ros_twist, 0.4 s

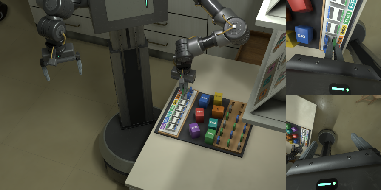R 542 -326 521, 0 0 -100, 0 -100 0, 110. L 326 193 87, 0 0 -100, -58 -81 0, 7. Base. Camera 1781 -226 1606, -69 10 -71, 22 97 -7

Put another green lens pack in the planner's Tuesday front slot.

right_twist: {linear: {x: 0.000, y: 0.000, z: 0.000}, angular: {x: 0.00, y: 0.00, z: 0.00}}
right_gripper: {position: 0.110}
left_twist: {linear: {x: -0.001, y: 0.000, z: -0.007}, angular: {x: 0.00, y: 0.00, z: 0.00}}
left_gripper: {position: 0.000}
cmd_vel: {linear: {x: 0.000, y: 0.000}, angular: {z: 0.000}}
